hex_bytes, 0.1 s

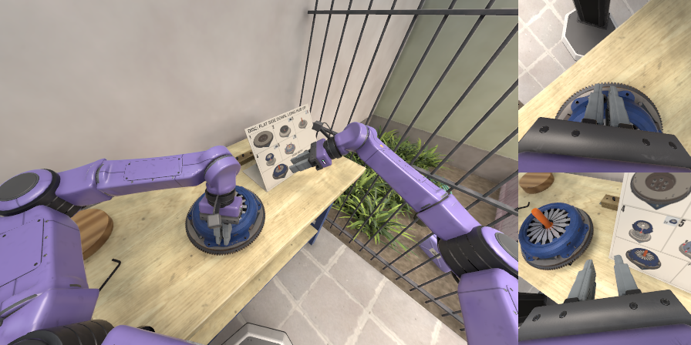R 126 397 468, -74 64 19, 24 0 97, 32. L -97 447 223, -4 95 -31, -99 0 14, 11. Base. Camera 1426, 0 68 73, 100 0 0

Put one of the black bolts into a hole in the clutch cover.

800800800800800800A7F7F2804829800800800FEF800800800
